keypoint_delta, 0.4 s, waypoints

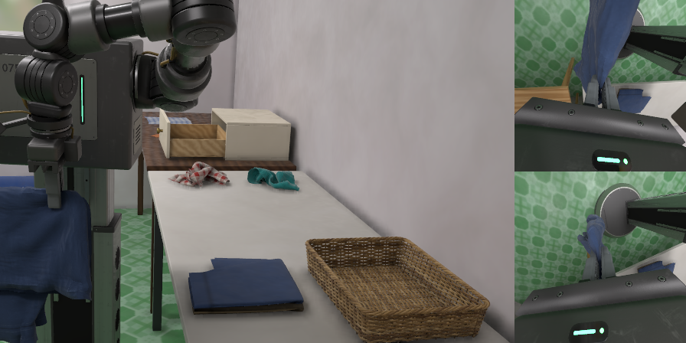R -500 316 966, -1 98 17, -5 -17 98, 7. L -328 315 975, -1 99 17, -6 -17 98, 8. Base. Camera 666, 1 24 97, 100 -6 0

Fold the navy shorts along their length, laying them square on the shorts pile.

R500499502500499504500501495 L500499502500501495500499504 B541500501
